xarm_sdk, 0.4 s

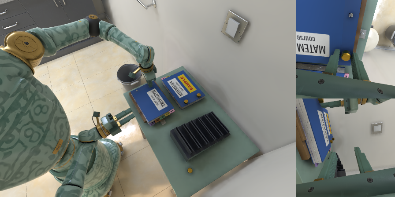R 401 207 129, 70 71 2, -8 5 100, 40. L 431 436 70, 1 2 -100, -57 82 1, 27. Base. Camera 602 -63 750, -19 50 -85, 97 23 -8
right.set_servo_cartesian([401.5, 206.9, 129.0, 88.6, 5.4, 135.0])
right.set_gripper_position(311)
left.set_servo_cartesian([431.4, 436.3, 70.4, 179.6, 1.2, -145.3])
left.set_gripper_position(209)
base.move(0.0, 0.0, 0.0)

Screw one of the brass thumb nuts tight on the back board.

right.set_servo_cartesian([401.3, 206.9, 129.1, 88.6, 5.4, 135.1])
left.set_servo_cartesian([431.8, 436.3, 70.9, 179.8, 0.3, -93.8])
base.move(0.1, 0.0, 0.0)
